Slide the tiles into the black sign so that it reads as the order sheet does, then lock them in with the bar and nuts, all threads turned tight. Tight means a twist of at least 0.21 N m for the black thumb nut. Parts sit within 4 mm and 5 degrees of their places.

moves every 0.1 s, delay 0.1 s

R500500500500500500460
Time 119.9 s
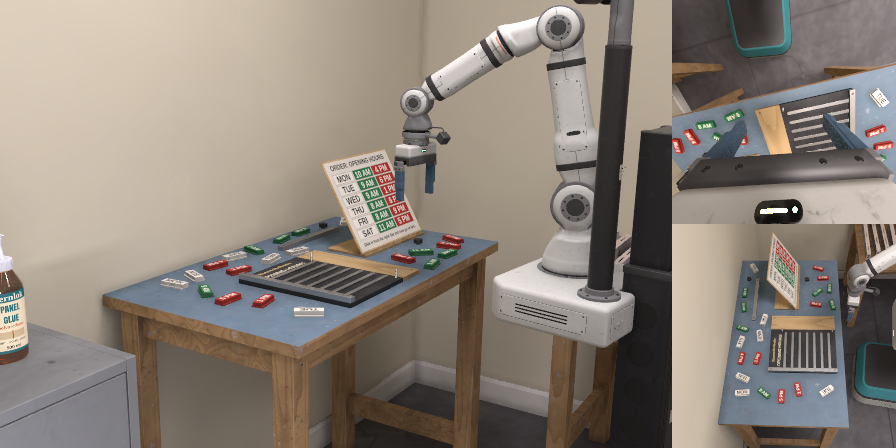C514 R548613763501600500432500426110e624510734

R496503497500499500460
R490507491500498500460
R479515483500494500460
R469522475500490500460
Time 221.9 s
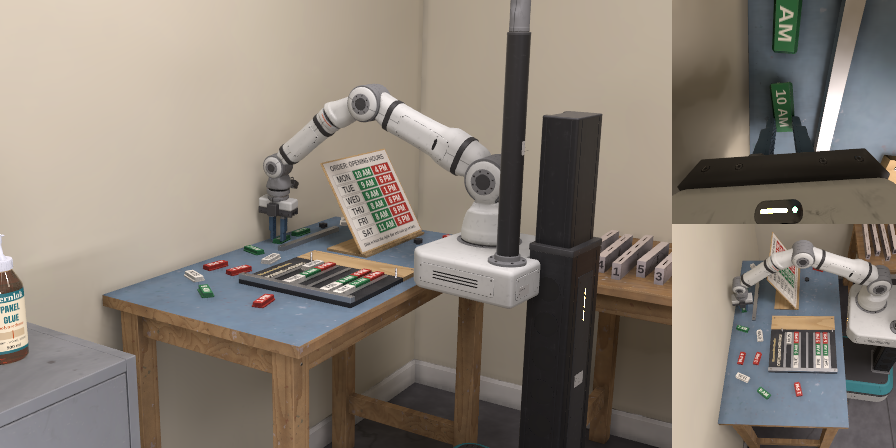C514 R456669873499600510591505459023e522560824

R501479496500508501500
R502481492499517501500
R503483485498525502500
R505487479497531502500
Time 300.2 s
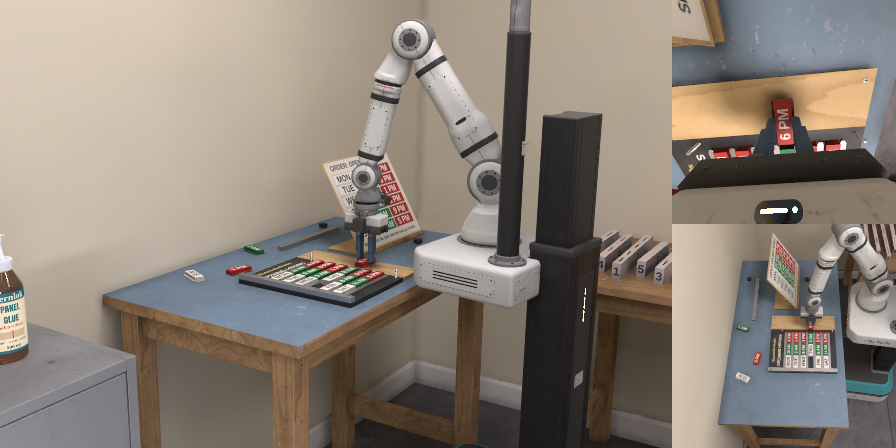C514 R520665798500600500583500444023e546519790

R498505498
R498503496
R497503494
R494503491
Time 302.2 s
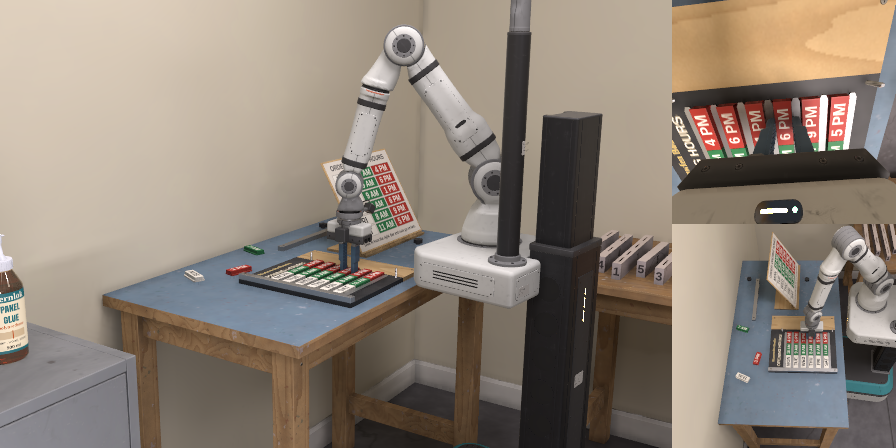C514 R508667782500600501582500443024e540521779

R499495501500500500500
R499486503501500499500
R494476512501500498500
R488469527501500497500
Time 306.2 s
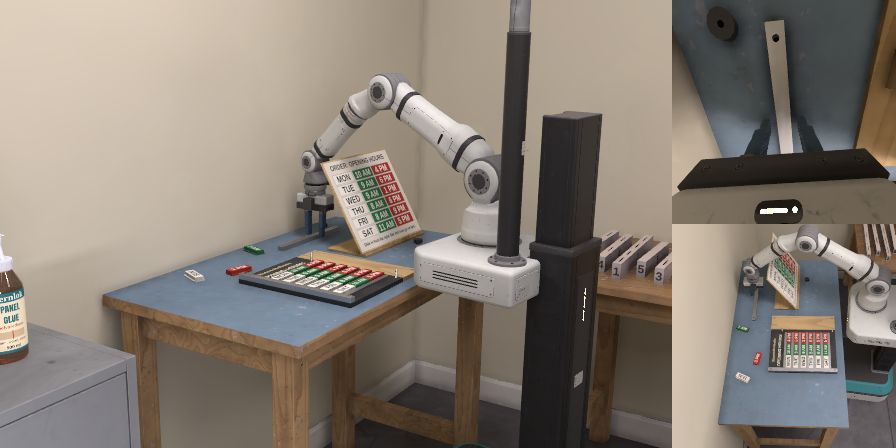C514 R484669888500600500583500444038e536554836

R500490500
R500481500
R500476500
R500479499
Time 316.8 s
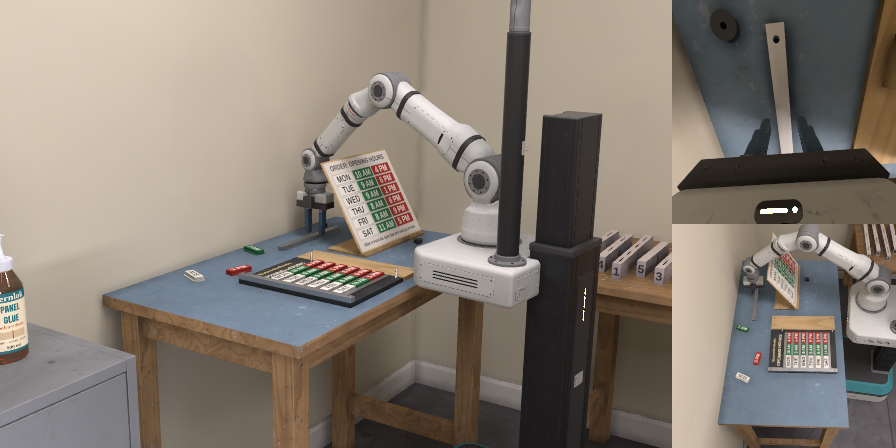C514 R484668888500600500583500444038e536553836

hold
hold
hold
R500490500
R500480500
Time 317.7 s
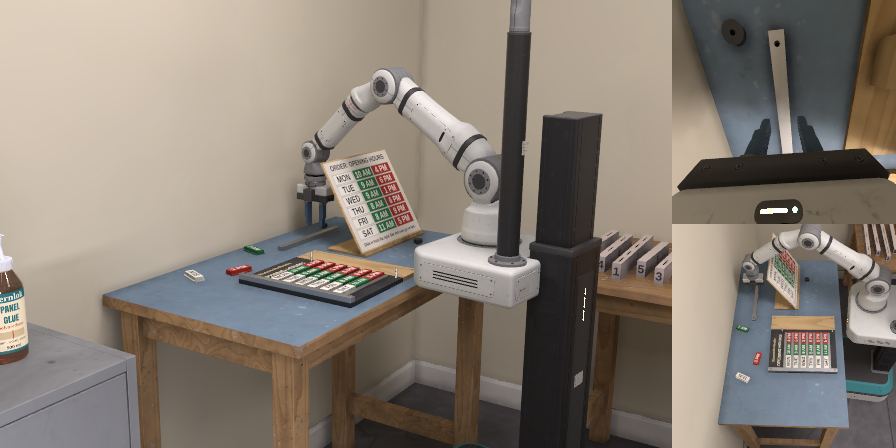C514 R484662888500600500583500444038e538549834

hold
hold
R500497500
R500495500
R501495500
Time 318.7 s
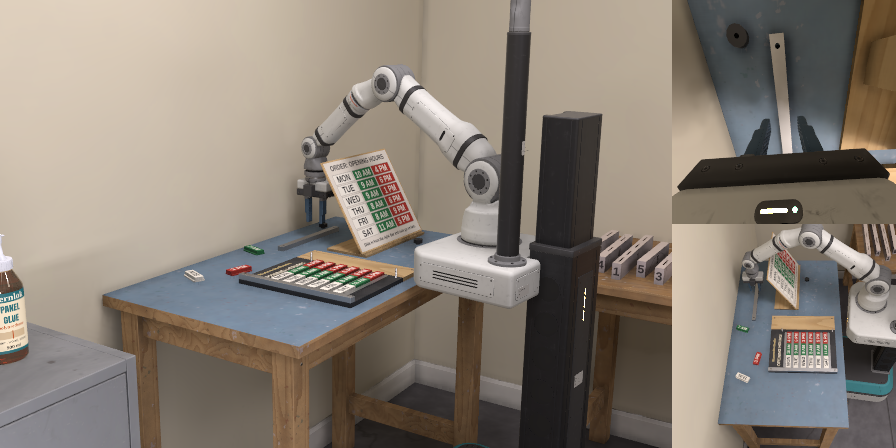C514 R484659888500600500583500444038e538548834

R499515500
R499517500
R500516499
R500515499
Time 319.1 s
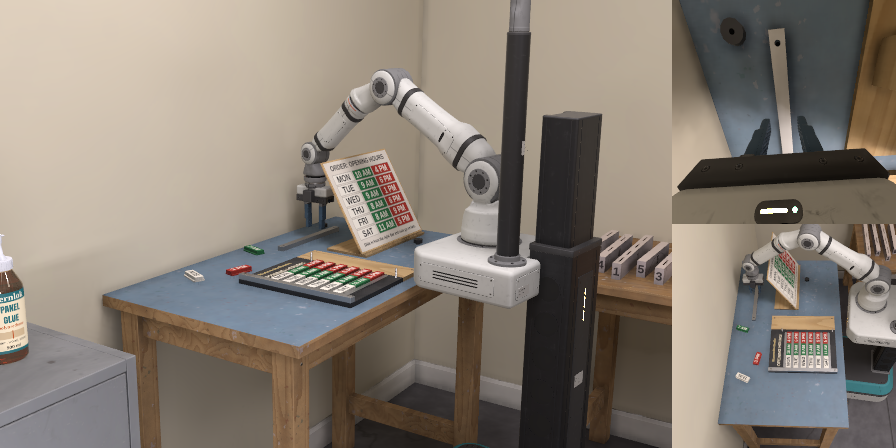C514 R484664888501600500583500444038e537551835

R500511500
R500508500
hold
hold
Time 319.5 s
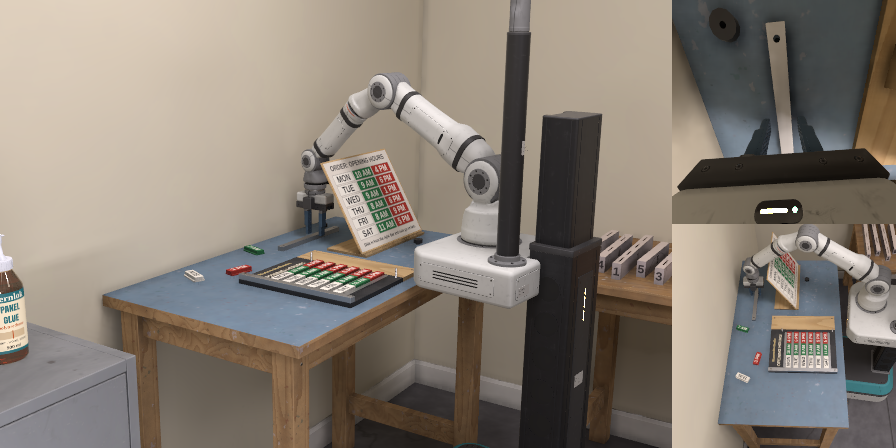C514 R484669888500600500583500444038e536554836

R500500500
hold
hold
R500499500500500500462
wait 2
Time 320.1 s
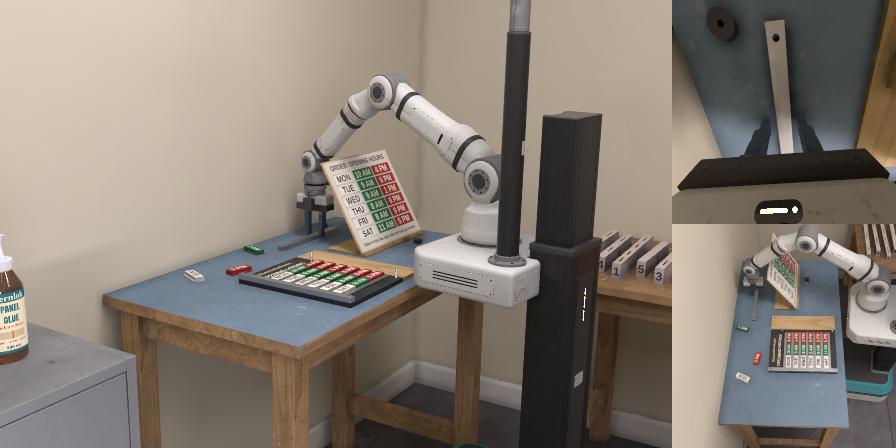C514 R484669888500600500583500444030e536554836

hold
hold
hold
R500495500
R500485499
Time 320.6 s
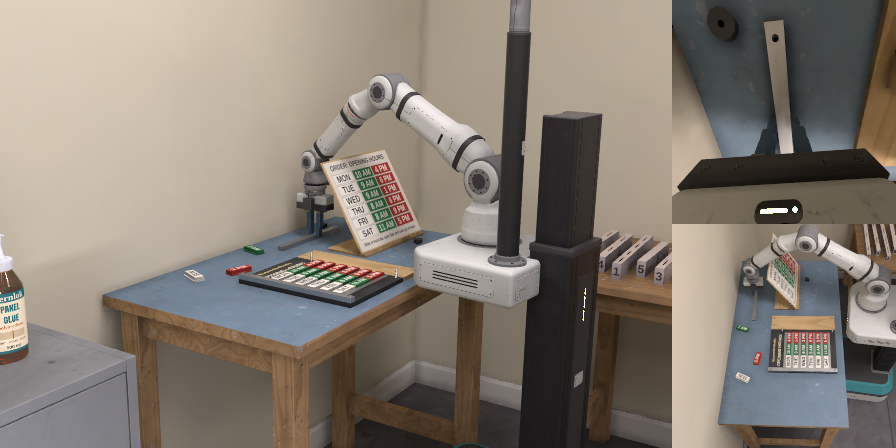C514 R484669888501600500583499444019e536554836

R497475489500497500500
R492469473499491499500
R485473456499483499500
R481483444499475499500
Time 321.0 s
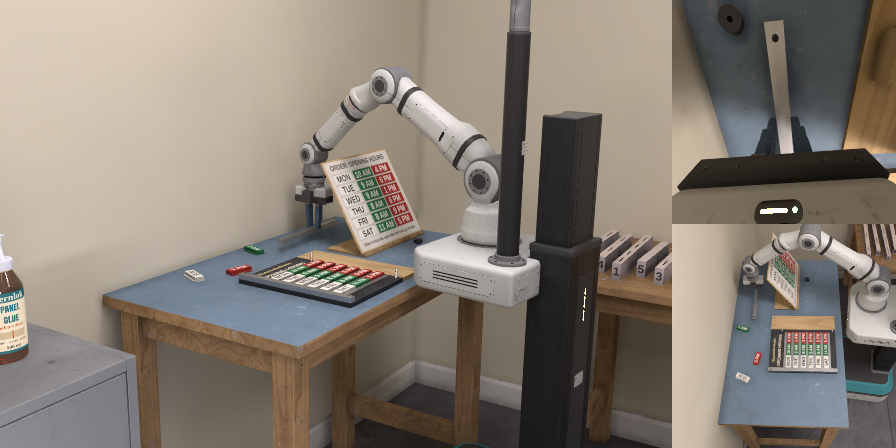C514 R483662883501600500586499448019e537548832

R481492439498471499500
R484497440498471499500
R490499441498471500500
R497499439499471500500
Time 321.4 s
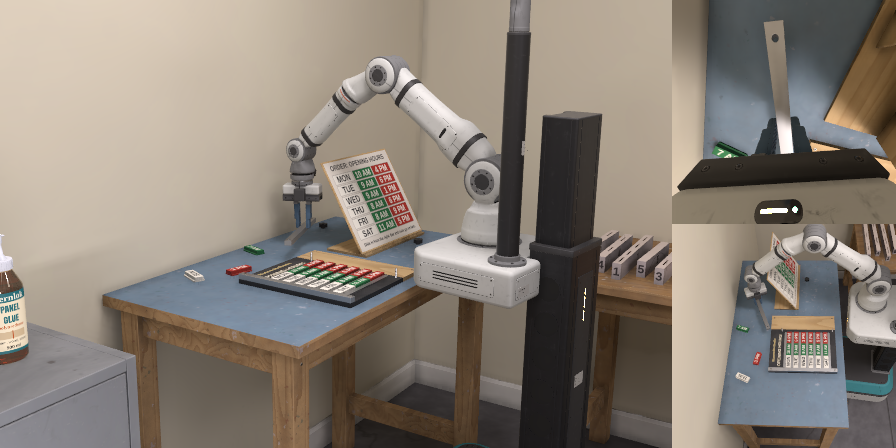C514 R474657857503600499599497488019e532539816

R509498439499470500500
R523498441499469500500
R534499445498469501500
R539499446498469501500
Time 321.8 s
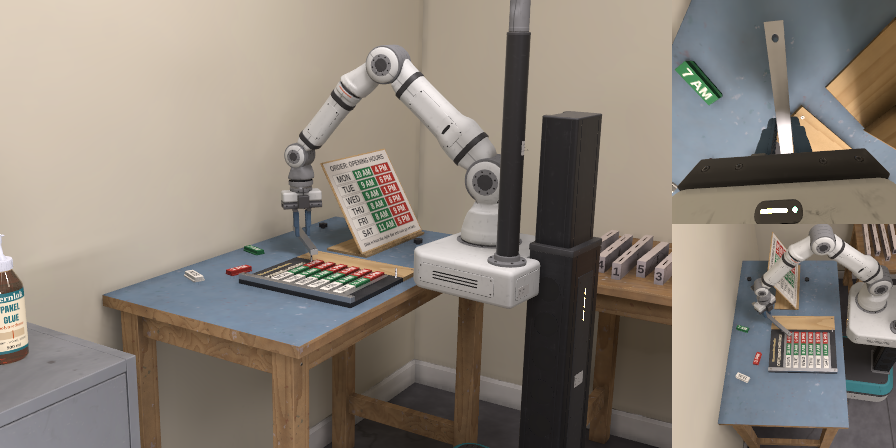C514 R479657833503600499595497531019e536530804

R540498447499468501500
R540497447500468501500
R538497450500471501500
R533499455499475501500
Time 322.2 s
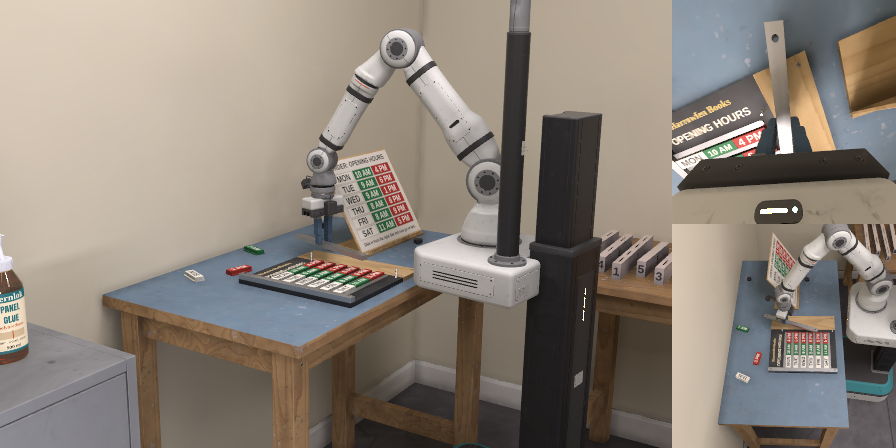C514 R493657814501600500576499565019e542522795

R525501465499482500500
R517504477500491500500
R509505488
hold
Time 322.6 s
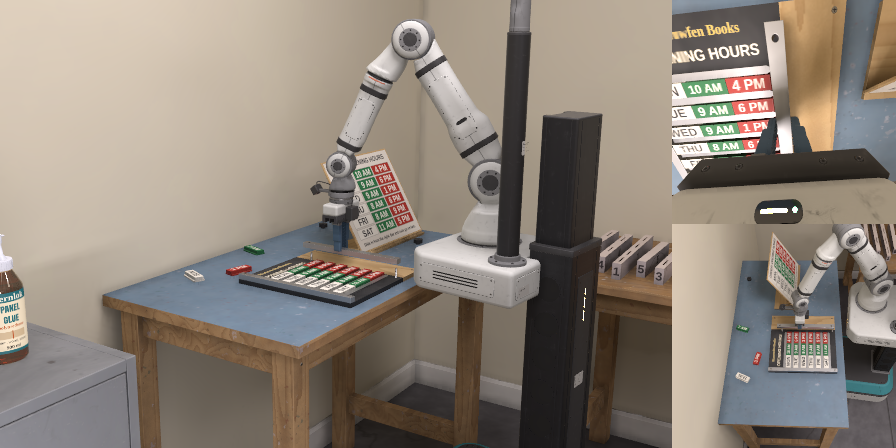C514 R503657799500600500556500583019e547518788

hold
R500499500
hold
hold
hold
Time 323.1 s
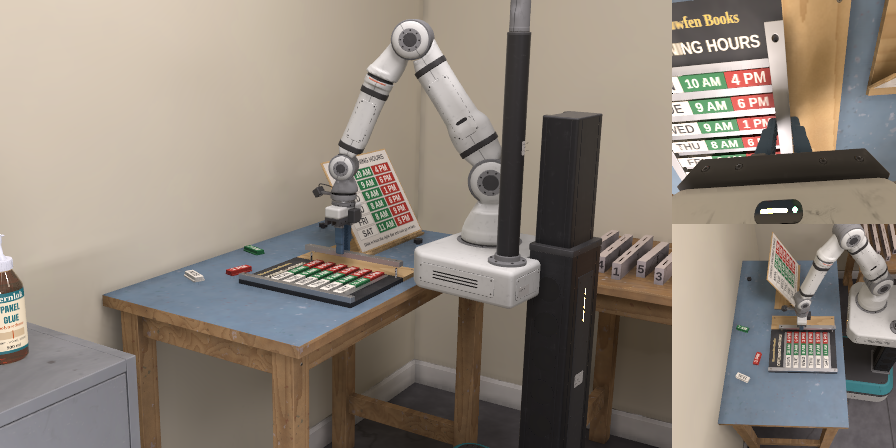C514 R504658798500600500556500583019e546518787

R500500500500500501500
R500502500
R501504500
R501504500
R500503500
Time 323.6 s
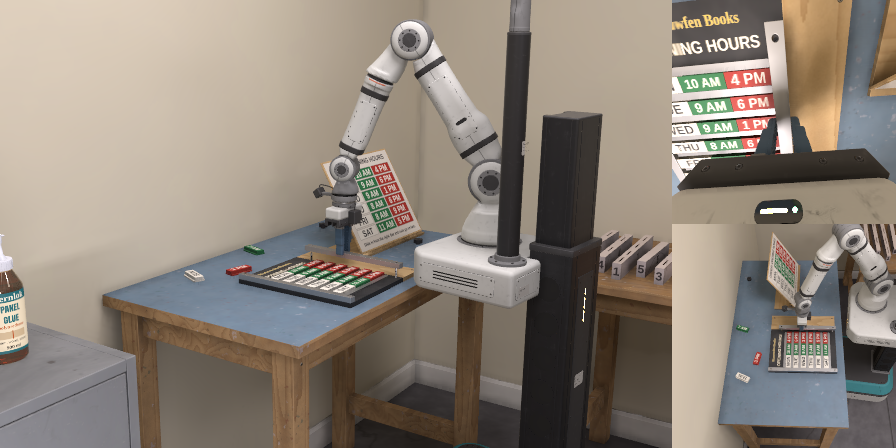C514 R504660798499600500556500583019e545518788

R500504500
R500505500
hold
hold
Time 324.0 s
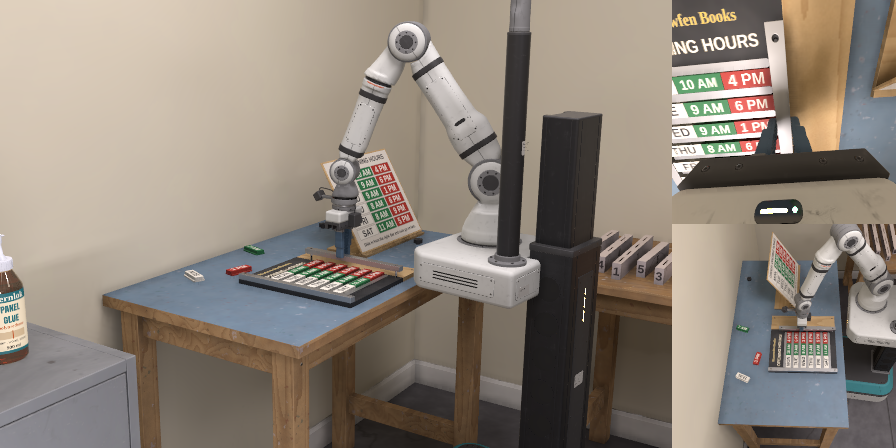C514 R504662798499600500556500583019e544519788

hold
R500503499
R500507499
R500509500
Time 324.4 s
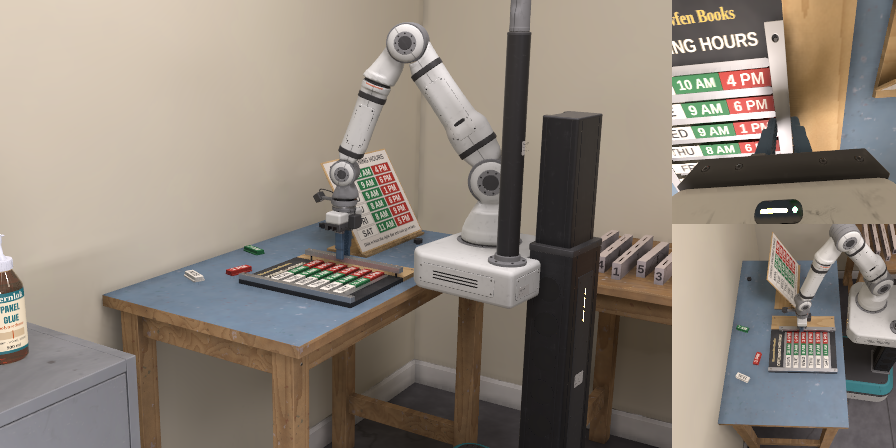C514 R504663798499600500556500583019e543520788

R500507500
R501504500
hold
hold
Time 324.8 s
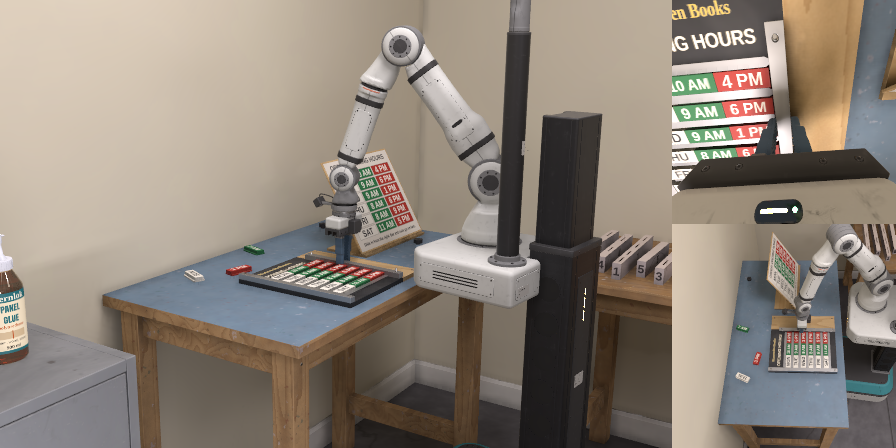C514 R504665798499600500556500583019e541522789

hold
R500500500500500500514
hold
hold
hold
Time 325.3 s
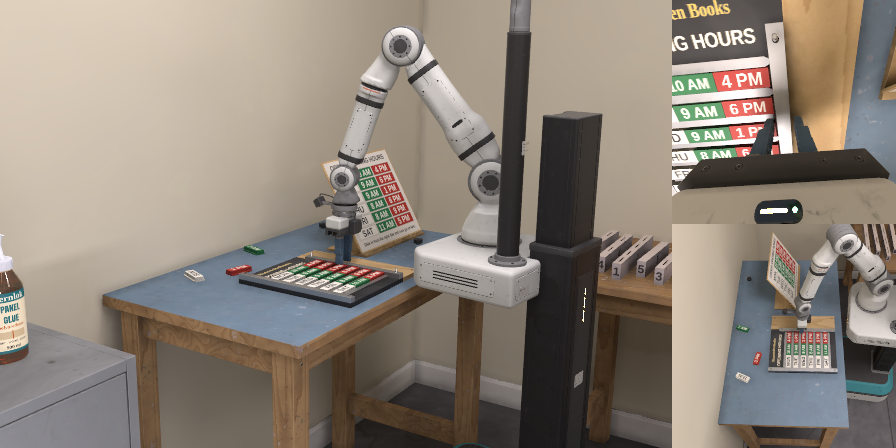C514 R504665798499600500556500583033e541522789

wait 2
R499496501
R497489503499500499500
R489485514499507498500
R477488529498518498500
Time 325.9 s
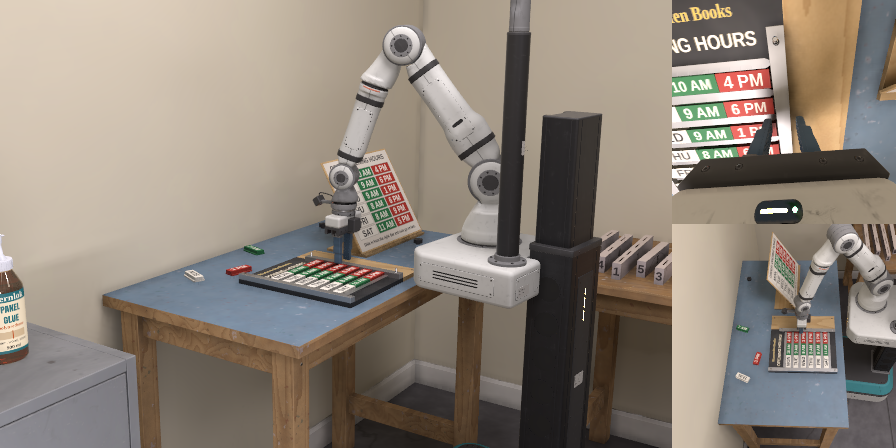C514 R504663799500600500557500582033e542520789

R465492542499529497500
R459494549499535496500
R459493552499537496500
R461493554500538497500
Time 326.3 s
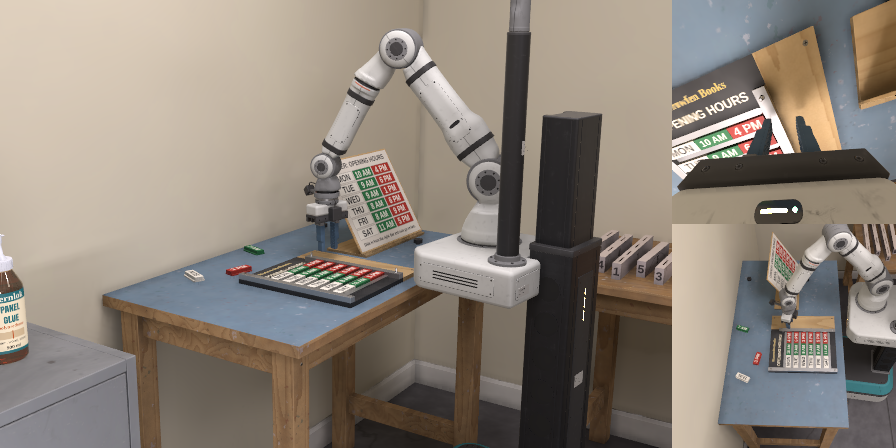C514 R490659816504600497585498553033e537527799

R465495556501538497500
R471497558502538498500
R480499560502537498500
R490501560502535498500
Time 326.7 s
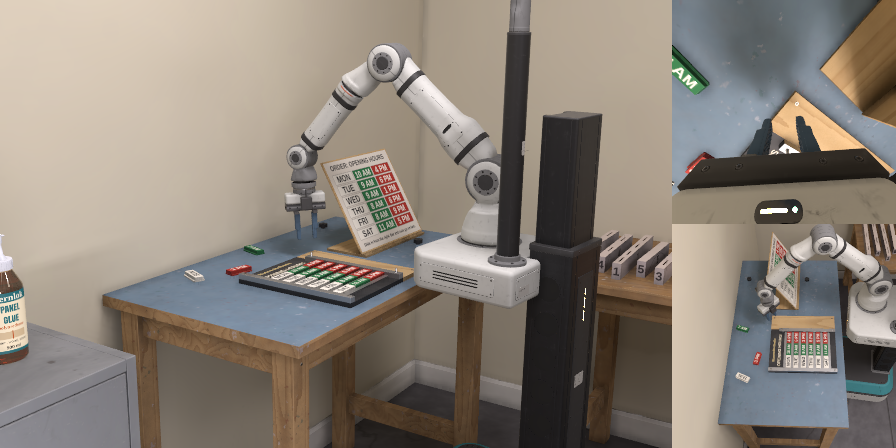C514 R477657839506600495600494502033e532536811

R499504560502534498500
R508507561503535499500
R514507563503537499500
R518507564503538499500
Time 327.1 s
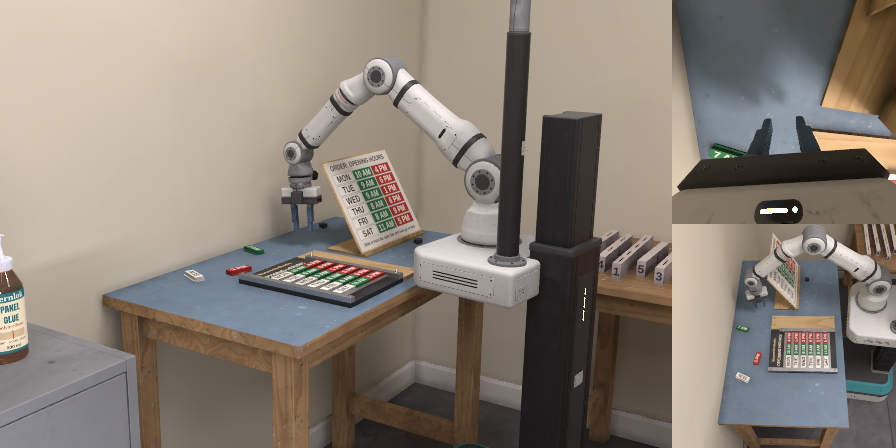C514 R477659861506600495592492460033e532543821

R517506565503538500500
R517504566504538500500
R515501566504538501500
R514498566503538501500
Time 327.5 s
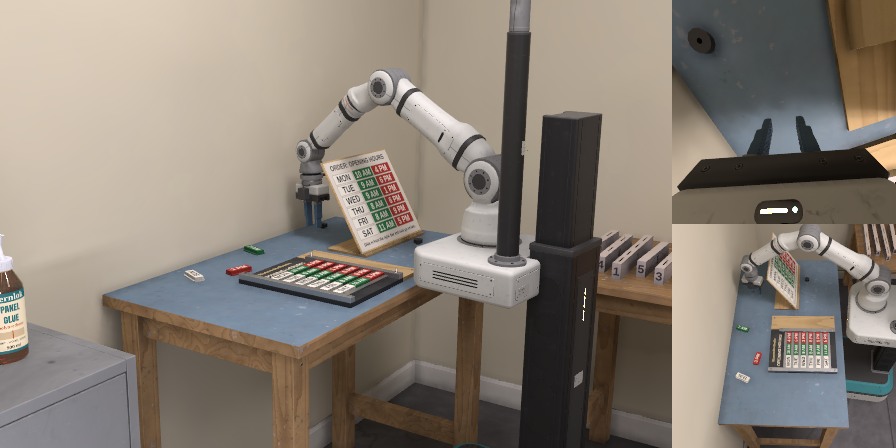C514 R485661890505600496553494415033e538554838

R511497562503531502500
R509498556503518502500
R507501543502507502500
R505504529
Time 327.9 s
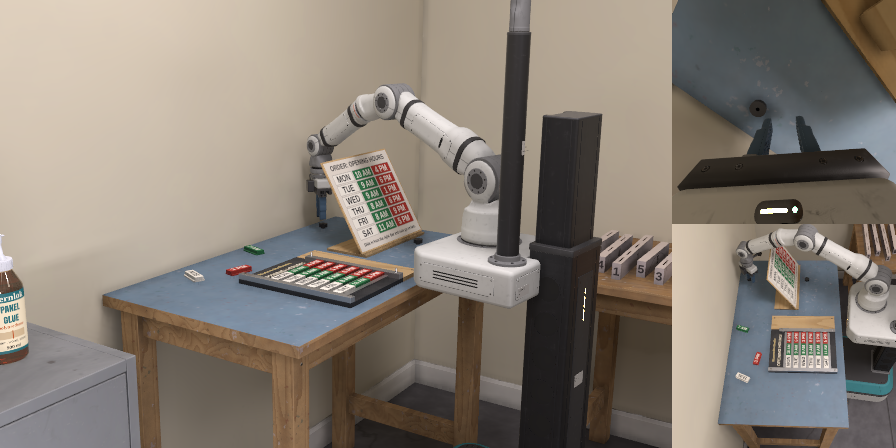C514 R490660914501600499519498402033e541566849

R502504516501500501500
R501502507
hold
hold
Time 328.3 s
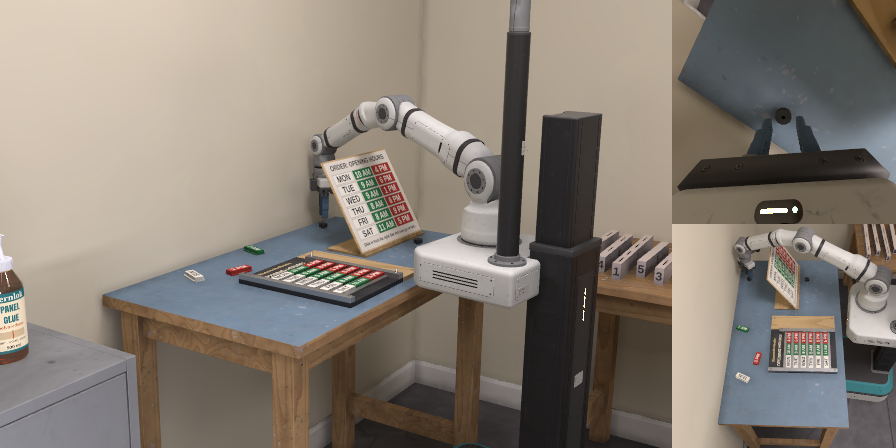C514 R491662920500600499519499402033e542570851

hold
hold
hold
R499505500500501500510
R498511500500502500500
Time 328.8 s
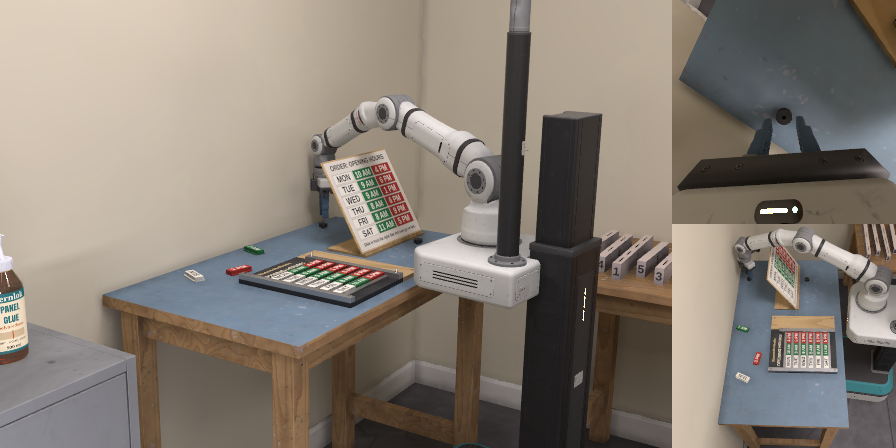C514 R491662920500600500519500402033e542570851

R498517500
R499518500
R500515499
R500511499
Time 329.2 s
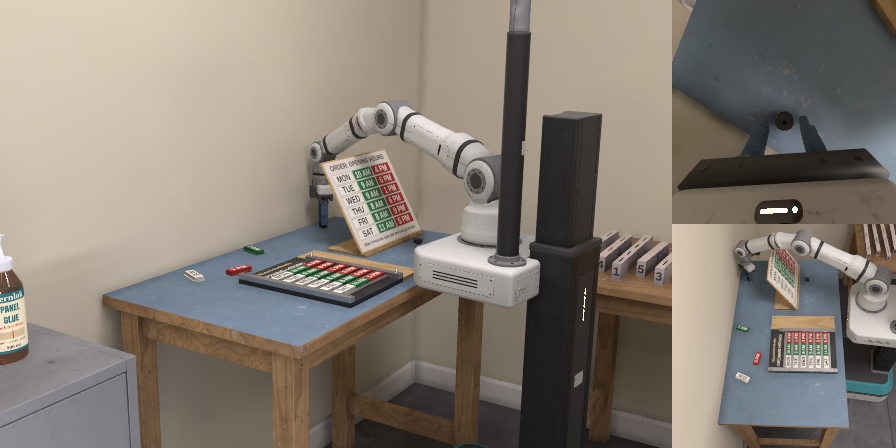C514 R490668920500600499517499401043e541574851

R500506500
hold
hold
hold
hold
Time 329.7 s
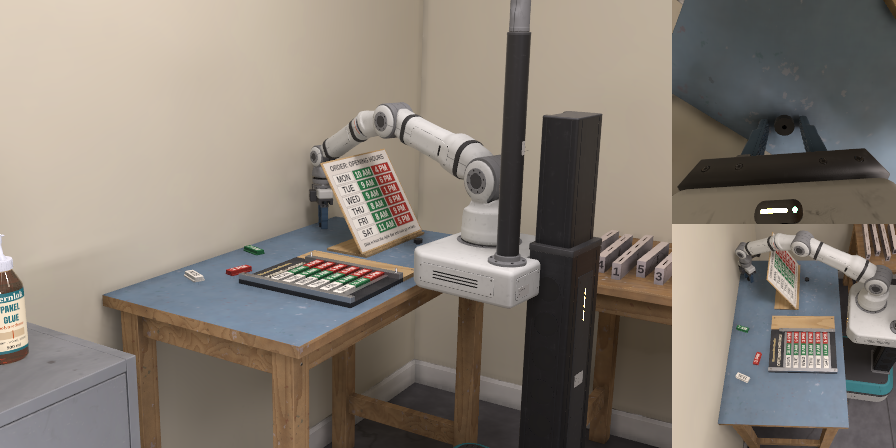C514 R490671920500600500517500401043e540576852

hold
R500500500500500500460
R500500499500500500460
R501500499500500500460
R501499500501500500463
hold
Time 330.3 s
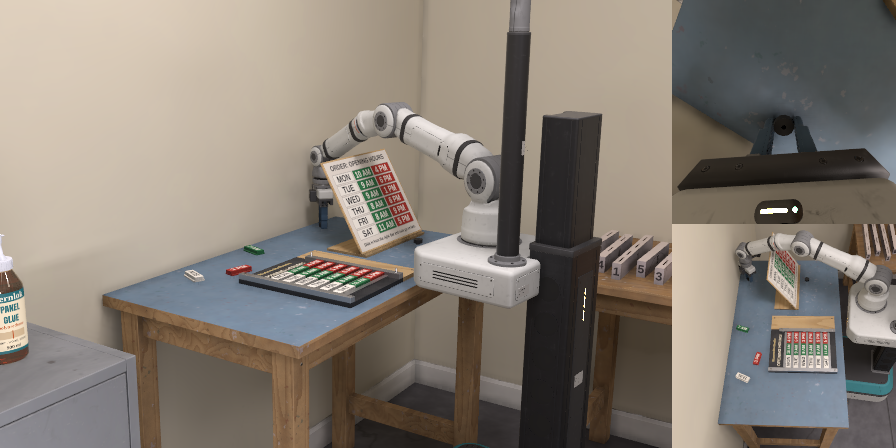C514 R490671920500600500517500401027e540575852

hold
R499495499
R499487497
R497481488500495500500
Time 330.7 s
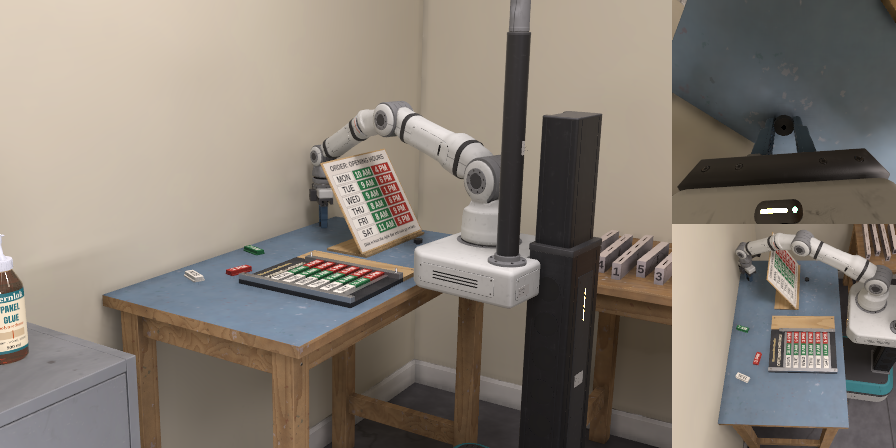C514 R490669920500600500517500401026e541573851

R494482474500485499500
R489486460499475499500
R487489451499468498500
R485490445499464499500
